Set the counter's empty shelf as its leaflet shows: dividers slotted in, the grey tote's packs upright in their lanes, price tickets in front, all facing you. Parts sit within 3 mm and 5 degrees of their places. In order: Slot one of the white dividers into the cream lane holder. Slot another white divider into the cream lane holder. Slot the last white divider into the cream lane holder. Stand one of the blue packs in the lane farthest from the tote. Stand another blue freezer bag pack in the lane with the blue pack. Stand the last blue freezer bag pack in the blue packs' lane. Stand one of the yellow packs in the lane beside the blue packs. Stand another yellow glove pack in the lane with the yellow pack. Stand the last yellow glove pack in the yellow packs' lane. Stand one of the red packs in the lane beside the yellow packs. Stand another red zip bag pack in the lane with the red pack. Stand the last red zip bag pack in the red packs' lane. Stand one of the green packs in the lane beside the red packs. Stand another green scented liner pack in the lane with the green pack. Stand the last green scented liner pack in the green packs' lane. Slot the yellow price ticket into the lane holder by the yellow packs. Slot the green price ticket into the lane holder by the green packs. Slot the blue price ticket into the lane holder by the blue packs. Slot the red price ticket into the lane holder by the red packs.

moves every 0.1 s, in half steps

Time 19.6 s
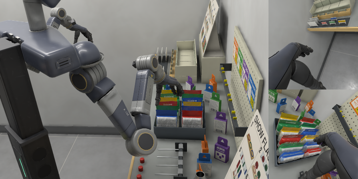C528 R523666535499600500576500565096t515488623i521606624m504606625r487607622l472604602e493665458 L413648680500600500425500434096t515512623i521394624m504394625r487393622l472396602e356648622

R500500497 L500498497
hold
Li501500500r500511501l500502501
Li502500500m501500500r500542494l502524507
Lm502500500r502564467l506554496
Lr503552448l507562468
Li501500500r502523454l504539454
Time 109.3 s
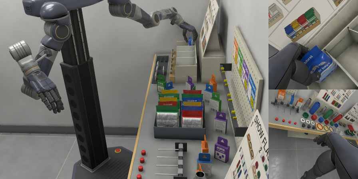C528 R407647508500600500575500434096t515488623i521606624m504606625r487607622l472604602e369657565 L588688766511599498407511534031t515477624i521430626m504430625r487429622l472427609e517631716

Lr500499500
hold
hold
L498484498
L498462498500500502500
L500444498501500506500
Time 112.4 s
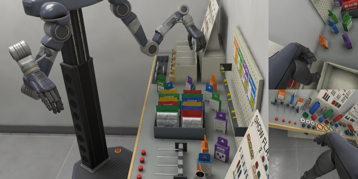C528 R407647508500600500575500434096t515488623i521606624m504606625r487607622l472604602e369657565 L579670676499600502441497581030t515476625i521431626m504431625r487430622l472428609e511661674

L488502397498520500500
L488502397500520500500
L486502397500520500500t500499500i500501500m500501500
L486502397500520500500
L486500395500520500500
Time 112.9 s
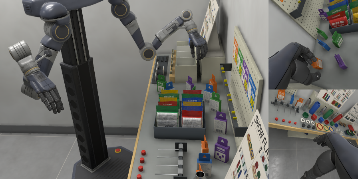C528 R407647508500600500575500434096t515488623i521606624m504606625r487607622l472604602e369657565 L576671647499600503458497591029t515475625i521431626m504431625r487430621l472428609e508663666

L486500395498520500500
L488502397498520500500r500501500l500501500
L488502397500520500500
L488500397500520500500
L486500397500520500500
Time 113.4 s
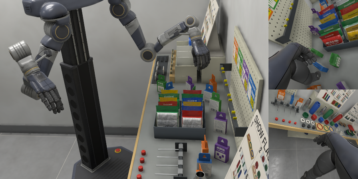C528 R407647507500600500575500434096t515488623i521606624m504606625r487607622l472604602e369657565 L573671617499600504477496597028t515475625i521431626m504431625r487431621l472429609e510661659

L486500397500520500500t500499500i500501500m500501500
L486502397500520500500
L486502397498520500500
L488500397498520498500
L489500399500520498500r500501500l500501500
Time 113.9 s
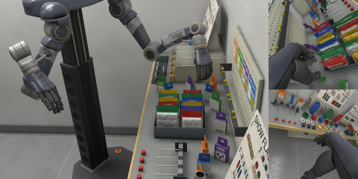C528 R407647507500600500575500434096t515488623i521606624m504606625r487607622l472604602e369657565 L570672587500600505496495600027t515474625i521432626m504432625r487431621l472429609e517655648

L487500399500520500500
L486500397498520500500
L488500397498520498500
L489500403500518498500t500499500i500501500m500501500
L491500420500516498500
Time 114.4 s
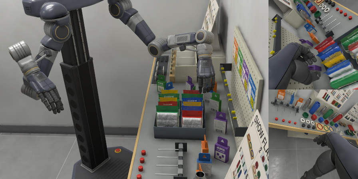C528 R407647507500600500575500434096t515488623i521606624m504606625r487607622l472604602e369657565 L567672560500600505514495599027t515474625i521432626m504432625r487432621l472430609e523643633

L494500442498512498500
L497498472
hold
L500498504498500500500
hold
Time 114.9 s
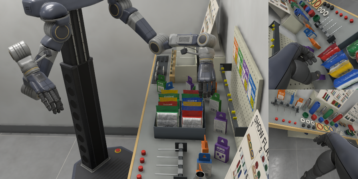C528 R407647507500600500575500434096t515488623i521606624m504606625r487607622l472604602e369657565 L565672549501600505521495598025t515473625i520433626m504433625r487432621l472430609e524638627

hold
hold
hold
L501500506
hold
L501498506
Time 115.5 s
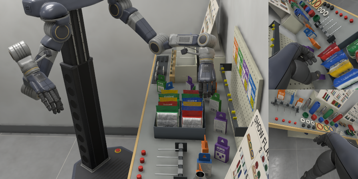C528 R407647507500600500575500434096t515488623i521606624m504606625r487607622l472604602e369657565 L566673550501600505521495598025t515473625i520433626m504433625r487432621l472430609e524638628

hold
hold
hold
L478510498498500500500
L457520493496500500500
L447530490494502501500
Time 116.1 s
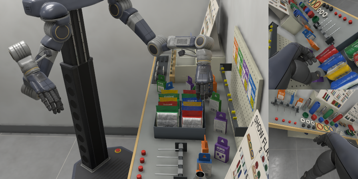C528 R407647507500600500575500434096t515488623i521606624m504606625r487607622l472604602e369657565 L561675549501600503521497598025t515473625i520433626m504433625r487432621l472430609e522642629

L449536490494502501500
L463548494496500502500
L479556496
L490556499498500500500
L498552502
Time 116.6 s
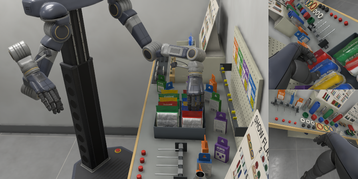C528 R406647507500600500575500434096t515488623i521606624m504606625r487607622l472604602e369657565 L552687546500600501522499598025t515473625i520433626m504433625r487432621l472430609e515649631

L500546504
L500540504
L498536504
L498532504
L500520502i501500500
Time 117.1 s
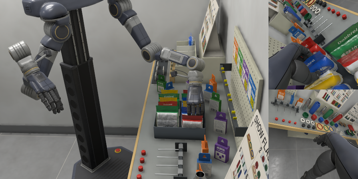C528 R406647507500600500575500434096t515488623i521606624m504606625r487607622l472604602e369657565 L552700546500600500521500598025t515474625i521433626m504434625r487432621l472430609e514650631

L500506502
Li501501499m500499500
Lt500494499i500506499m500504500r500504500l500504500
Lr500505500l500505500
Lm500504500r500505500l500506500
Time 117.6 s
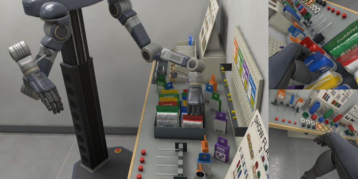C528 R407647507500600500575500434096t515488623i521606624m504606625r487607622l472604602e369657565 L553700546500600500521500598021t515472625i521436625m504437625r487435621l472433610e514650631

Lt500495500i500505500m500505500r500505500l500506500
Lt500495500m500505500r500505500
Lt500497500i500505500
Lt500493498i499503499m500502499r500505500l500505500
Lt501488497i499506498m500503499r500505500l500505500
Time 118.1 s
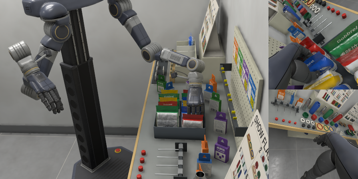C528 R407647507500600500575500434096t515488623i521606624m504606625r487607622l472604602e369657565 L553700546500600500521500598018t515472625i521439626m504441626r487442622l472440610e514650631

Lt501483495i499508497m500504498
Lt501485496
L498496502
L498480502
L500460504
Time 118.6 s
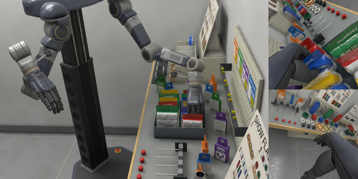C528 R407647507500600500575500434096t515488623i521606624m504606625r487607622l472604602e369657565 L552700546500600500522500598010t516466624i520441625m504442625r487444622l472444610e514650631

L500442504
L500430502
L500418502
L500408502502500500500
L500402502506500499500
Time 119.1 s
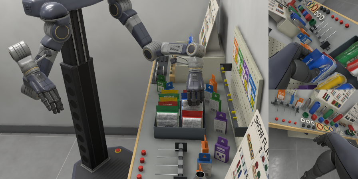C528 R407647507500600500575500434096t515488623i521606624m504606625r487607622l472604602e369657565 L553679546500600500521500598009t516466624i520441625m504442625r487444622l472444610e516647630

L498404502506500499500
L498420502504500500500
L498442502504500500500
L498468502
hold
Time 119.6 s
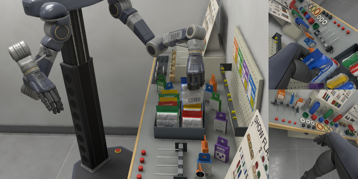C528 R407647507500600500575500434096t515488623i521606624m504606625r487607622l472604602e369657565 L552661546501600505521495598009t516465624i520441625m504442625r487444622l472444610e521640626

hold
hold
hold
hold
hold
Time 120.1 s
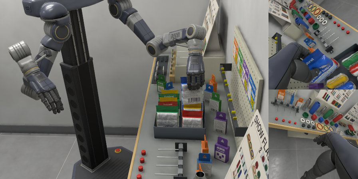C528 R407647507500600500575500434096t515488623i521606624m504606625r487607622l472604602e369657565 L552661546501600505521495598009t516465624i520441625m504442625r487444622l472444610e521640626

L506496532500496500500
L511492563498490500500
L514490589496484500500e498542555
L516490605498482500500
L516490611498482500500
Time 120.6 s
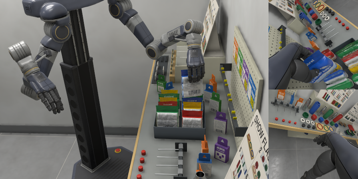C528 R407647507500600500575500434096t515488623i521606624m504606625r487607622l472604602e369657565 L555659564501600503510497599009t516465624i520441625m504442625r487445622l472444610e519649637

L516490611498480500500
L516490609498480500500
L516490609498480502500
L516490611498480502500
L516490611498480500500
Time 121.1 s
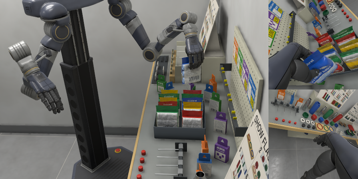C528 R407647507500600500575500434096t515488623i521606624m504606625r487607622l472604602e369657565 L560656594501600499491501600008t516465624i520441625m504442625r487445622l472444610e514658650

L516488611500480500500
L516488611500482500500
L516490609498482498500
L516490609498480500500
L514490611498480500500
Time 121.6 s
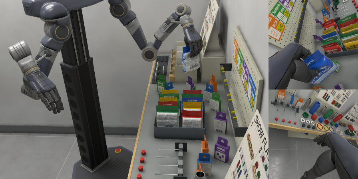C528 R407647507500600500575500434096t515488623i521606624m504606625r487607622l472604602e369657565 L564654621502600497474503597008t516465624i520441625m504442625r487445622l472444610e512661660

L512492609498480498500e499502548
L512492609500480498500e497500567
L510492610498480500500e498496571
L510492610498480500500e495494567
L510494610498480498500e493494561
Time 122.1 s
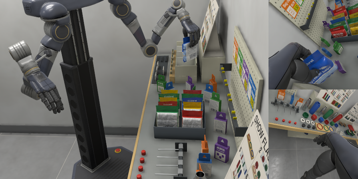C528 R407647508500600500575500434096t515488623i521606624m504606625r487607622l472604602e369657565 L568652655504600495454506588008t516465624i520441625m504442625r487445622l472444610e510661676

L508492610498480498500e492492555
L506492610500482498500e494490551
L506494608500480498500e491488549
L504496608498480498500e484486556
L504496608498480498500e479484563
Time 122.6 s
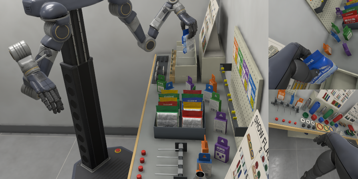C528 R407647508500600500575500434096t515488623i521606624m504606625r487607622l472604602e369657565 L571651682506600494439508579008t516465624i520441625m504442625r487445622l472444610e507658692

L502494610500480498500e484482554
L502494610500480496500e493482541
L502496608500480496500
L504496608500480498500
L504494608500480498500
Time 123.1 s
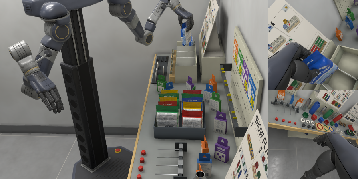C528 R407647508500600500575500434096t515488623i521606624m504606625r487607622l472604602e369657565 L572650713510599494425511566008t516465624i520441625m504442625r487445622l472444610e505652704

L502494608500480496500
L502494608500480496500
L502496608500480498500
L504498606500480496500
L505512600502480496500
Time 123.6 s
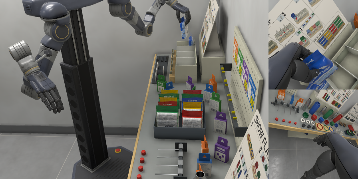C528 R407647508500600500575500434096t515488623i521606624m504606625r487607622l472604602e369657565 L574649746513599494414514548008t516465624i520441625m504442625r487445622l472444610e506642715

L506530594502478498500
L509548580502480498500e511482509
L511558561502482498500e514492498
L510558533502488498500e509504493
L506552513e503510490
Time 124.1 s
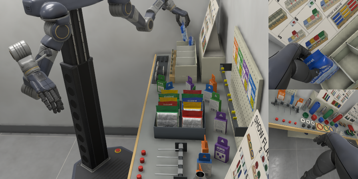C528 R407647508500600500575500434096t515488623i521606624m504606625r487607622l472604602e369657565 L577662766516599497407516533008t516465624i520441625m504442625r487445622l472444610e508638718

L502530502502498498500
hold
hold
L498498498
hold
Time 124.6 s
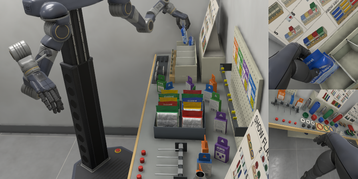C528 R407647508500600500575500434096t515488623i521606624m504606625r487607622l472604602e369657565 L577667766517599498407517533008t516465624i520441625m504442624r487445622l472444610e508639717

hold
L500498496
hold
L498498496
hold
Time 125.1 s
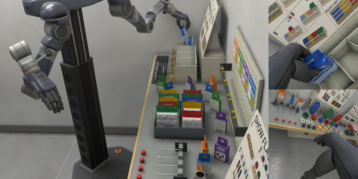C528 R407647508500600500575500434096t515488623i521606624m504606625r487607622l472604602e369657565 L577667766517599498407516533008t516465624i520441625m504442624r487445622l472444610e508639717

hold
hold
hold
hold
hold
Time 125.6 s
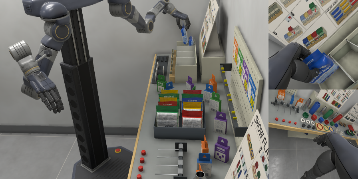C528 R407647508500600500575500434096t515488623i521606624m504606625r487607622l472604602e369657565 L577667766517599498407516533008t516465624i520441625m504442624r487445622l472444610e508639716

hold
hold
L498520500
L498542500
L498554500498498500500
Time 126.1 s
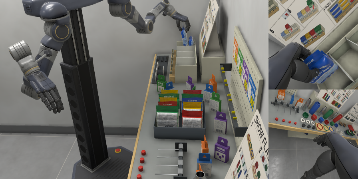C528 R407647508500600500575500434096t515488623i521606624m504606625r487607622l472604602e369657565 L577670766517599498407516533008t516465624i520441625m504442624r487445622l472444610e507640716

L500554500
L500552500
L500548500
L498538500
L498528500500498498500i500505499
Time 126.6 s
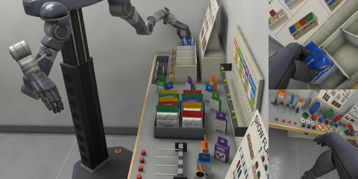C528 R407647508500600500575500434096t515488623i521606624m504606625r487607622l472604602e369657565 L578686766516599497407517532008t516465624i520441625m504442624r487445622l472444610e507642715

L498514500499496494500t500494498i500503499m501500500r500499500l500498500
L498504500499492488500t500501500i500498500m500496501r500494500l500494500
L496498498496488486500t499508501i500492501m500491501r501492499l500492500
L496498498496488486500t499505500i500496500m500494500r500492499
L496500500497492490500t499511500i501490500m500490500r501489499l500492500
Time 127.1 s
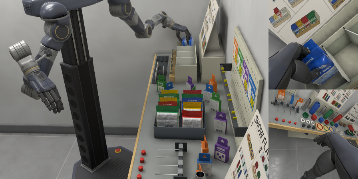C528 R407647508500600500575500434096t515488623i521606624m504606625r487607622l472604602e369657565 L578688766526596496407527524021t515471624i521435626m504435625r488437621l472437610e505647711

L498496500500496496500t500507500i500494500m500494500r500491500l501491500
L500478500500498502500r500494500l500492500
L502458498501498508500e516494498
L502446498502500514500e522486502
L502442498502500516500
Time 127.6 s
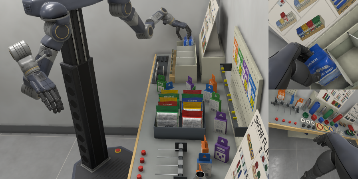C528 R407647508500600500575500434096t515488623i521606624m504606625r487607622l472604602e369657565 L578680766523597497405523521034t515478624i521429626m504429625r488428621l472427610e507646710

L506446499502500522500t500499500
L508452499503500528500
L506462499503500526500
L506470499502500518500
L504482500501500510500
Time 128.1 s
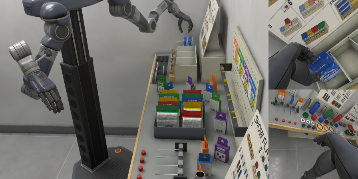C528 R407647508500600500575500434096t515488623i521606624m504606625r487607622l472604602e369657565 L579669766502600500402502522033t515477624i521429626m504429625r488428621l472427610e512638715

hold
hold
hold
hold
L496508500499500490500t500497500i500503500m500501500r500502500l500501500
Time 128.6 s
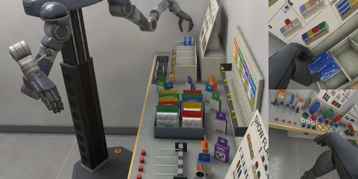C528 R407647508500600500575500434096t515488623i521606624m504606625r487607622l472604602e369657565 L579668766500600500402500522033t515477624i521429626m504429625r488428621l472427610e513637715

L496518500496500482500t501493499i500505499m500502499r500504500l500503500
L494526501494500479500t500499500i500502500m500501500
L496532500496500478500t500496499i500503499m500502499
L496544498498500486500t499501500i500501500m500502500
L498550498t500498500m500501500
